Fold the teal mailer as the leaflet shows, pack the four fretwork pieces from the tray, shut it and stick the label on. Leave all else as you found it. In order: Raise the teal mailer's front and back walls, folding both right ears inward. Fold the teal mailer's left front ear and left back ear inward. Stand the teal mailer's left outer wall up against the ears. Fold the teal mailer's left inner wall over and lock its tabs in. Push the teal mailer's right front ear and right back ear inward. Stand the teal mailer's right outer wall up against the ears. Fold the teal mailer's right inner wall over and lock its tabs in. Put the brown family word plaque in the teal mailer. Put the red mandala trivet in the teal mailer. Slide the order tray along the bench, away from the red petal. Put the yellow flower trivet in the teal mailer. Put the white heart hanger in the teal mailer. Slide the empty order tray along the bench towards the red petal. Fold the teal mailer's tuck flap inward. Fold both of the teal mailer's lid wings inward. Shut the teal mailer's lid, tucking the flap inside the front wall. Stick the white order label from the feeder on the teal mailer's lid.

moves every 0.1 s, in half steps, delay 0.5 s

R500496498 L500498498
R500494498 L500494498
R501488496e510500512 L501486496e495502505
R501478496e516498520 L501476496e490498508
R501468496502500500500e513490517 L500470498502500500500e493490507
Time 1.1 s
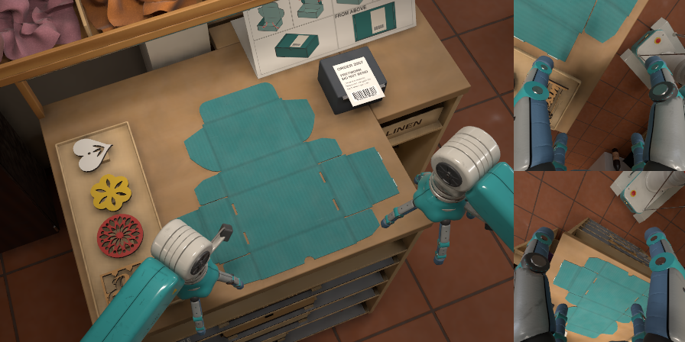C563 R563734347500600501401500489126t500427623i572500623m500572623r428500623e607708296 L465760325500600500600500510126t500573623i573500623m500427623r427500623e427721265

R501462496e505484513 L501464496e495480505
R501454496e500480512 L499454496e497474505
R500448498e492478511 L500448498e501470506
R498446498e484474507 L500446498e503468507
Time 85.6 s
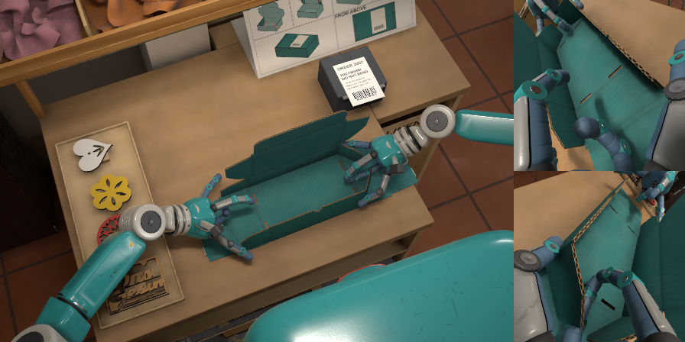C563 R538782391420552469464500593126t500439622i504500622m500578620r497500623e645734379 L482783370579554530536500407126t500595609i553500623m500407611r517500580e409740291

R501502498t499521501m498477508r519505487
Rt499520501i483500488m498477508r518505488
Rt499519501i484500489m498479507r517505489
Rt499518501i485500490m498479507r516505489
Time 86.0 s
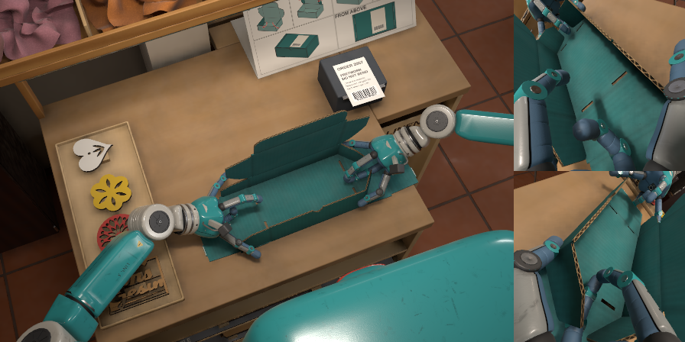C563 R538782391420552469464500593125t500439622i505500622m500578620r497500623e645734379 L484783371579553531536500407126t500595609i553500623m500407611r517500579e409741292

R501504498t499517501m498480507r516505490
Rt499517501i486500491m498481507r515504490
R501504498t499517502m498481507r515504491
R501504498t499517502i487500492m498481507r515504491
Rt499516502m498481507r515504491
Rt499517502m498481507r515504491
Rt499517502m498481507r514504491
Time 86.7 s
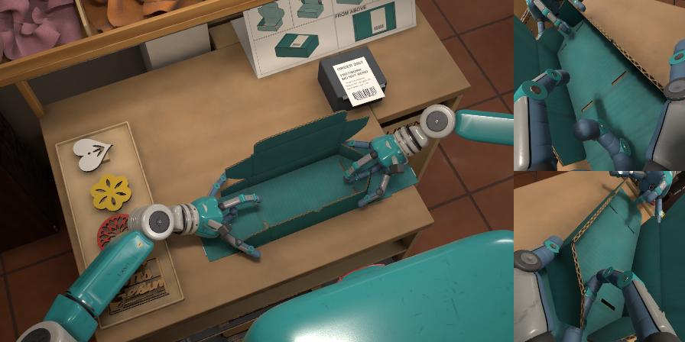C563 R538782391420552469464500593126t500439622i505500622m500579620r497500623e645734379 L484783371579553531536500407126t500595609i553500623m500407611r517500579e409741291

Rt499517502m499481507r514504491
Rt499517502m499482507r514504491 Lt500493505m500502501
Rt499517501m499482507r514504491 Lt500479512m500513509
Rt499517501i487500492m499481507r514504491 Lt500474514m500515509
Rt499517501m499481507r514504491 Lt500473511m500515508
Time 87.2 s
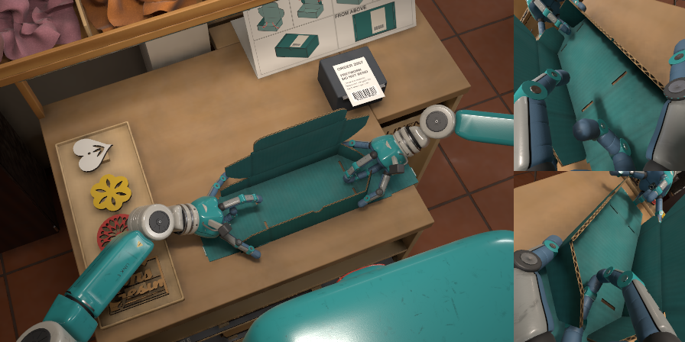C563 R538782391420552469464500593126t500438622i505500622m500579620r497500623e645734379 L484783371579553531536500407126t500595609i553500623m500407611r517500579e409741291

Rt499516501m499481507r514504491 Lt500472507m500516507
Rt499516501m499481507r514504491 Lt500471504m500516506
Rt499516501m499481507r514504491 Lt500470501m500517505
Rt499515502m499480508r514504491 L499498502500498500500t500470499m500517504
Rt499515502m499480508r514505491 Lt500475496m500517504
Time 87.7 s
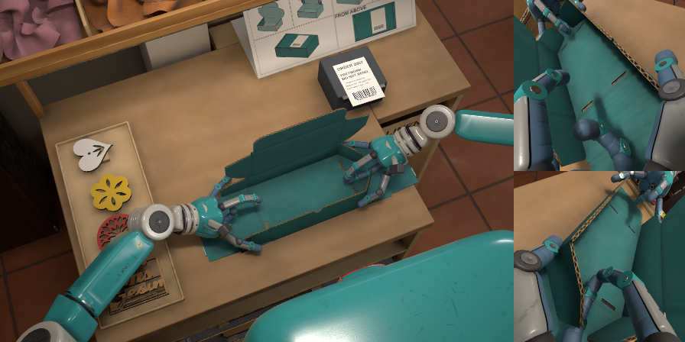C563 R538782391420552469464500593126t500438622i505500622m500579620r497500623e645734379 L484783371579553531536500407126t500569624i553500623m500421620r517500579e409741291

Rt499515502m499481508r514505491 Lt500487495m500517503
Rt499516502m499481508r514505491 Lt500502495m500517502
Rt499516502m499480508r514505491 Lt500508495m500517502
Rt499516502m499480508r514505491 Lt500509499m500517501
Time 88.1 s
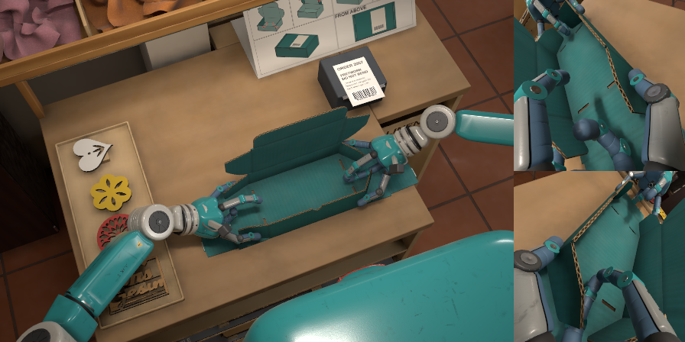C563 R538782391420552470465500594126t500439622i505500622m500580619r497500623e645734379 L484783371579553531536500407092t500538627i553500623m500433624r517500579e409741291

Rt499518501r515500490 Lt500506502m500517501
Lt500502502m500517500
Lt500500501m500517499
Lm500517499
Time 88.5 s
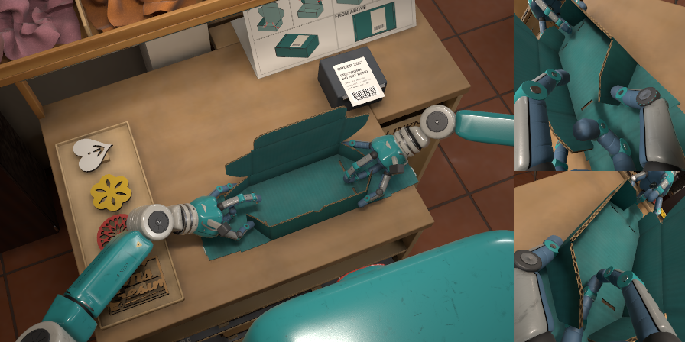C563 R539783391420552469464500593126t500438622i505500622m500580619r497500623e645734379 L484783371579553531537500407074t500530622i553500623m500442626r517500579e409740291

Lm500516498
Lm500514497
hold
hold
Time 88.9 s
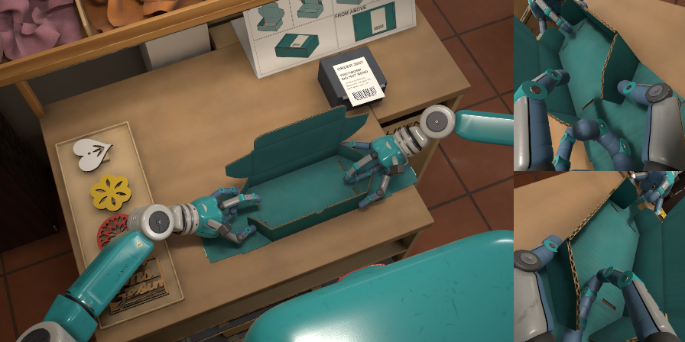C563 R539783391421552469463500593126t500438622i505500622m500581619r497500623e645734379 L484783371579553531537500407066t500537623i553500623m500457627r517500579e409741291

Lm500505499
hold
L506498496t500499501
L511498491
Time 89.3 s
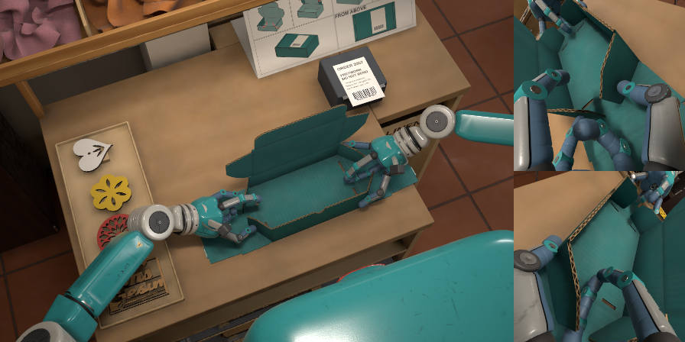C563 R539783391421552469463500593126t500438622i505500622m500581619r497500623e645734379 L484783371579553531537500407054t500537623i553500623m500470625r517500579e409741291

L518498491t500498501
L524498498t500499500
L527498503t500499499
L528498505
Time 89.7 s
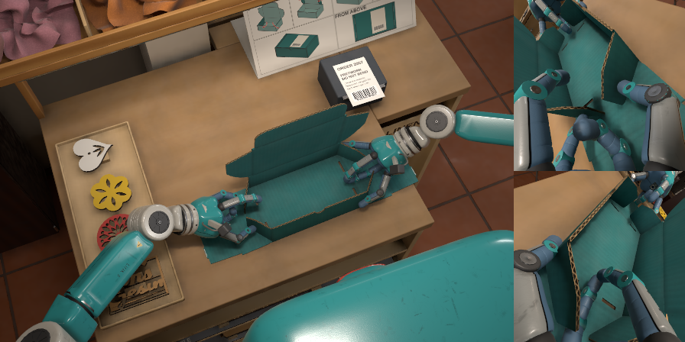C563 R539783391421552469463500593126t500438622i505500622m500581619r497500623e645734379 L484783371579553531537500407052t500537623i553500623m500472625r517500579e409740291

L529498508e507500522
Rm499480508 L529498508t500503500
L525496507t500505501
Lt500506501
